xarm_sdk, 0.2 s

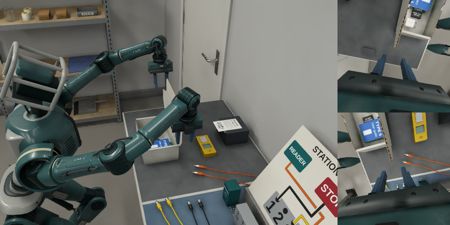R 563 -206 1048, 0 17 -98, 100 -1 0, 40. L 564 206 1052, 0 -16 -99, -100 0 0, 40. Base. Camera 298 -1069 1796, 19 80 -57, 97 -23 0
right.set_servo_cartesian([563.0, -206.2, 1048.1, 179.9, -10.0, 89.7])
right.set_gripper_position(309)
left.set_servo_cartesian([563.8, 205.9, 1051.6, 180.0, -9.4, -89.8])
left.set_gripper_position(312)
base.move(0.0, 0.0, 0.0)

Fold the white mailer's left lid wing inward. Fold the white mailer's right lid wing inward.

right.set_servo_cartesian([563.7, -181.7, 1048.1, 179.9, -10.0, 89.7])
left.set_servo_cartesian([566.0, 180.7, 1051.6, 180.0, -9.4, -89.3])
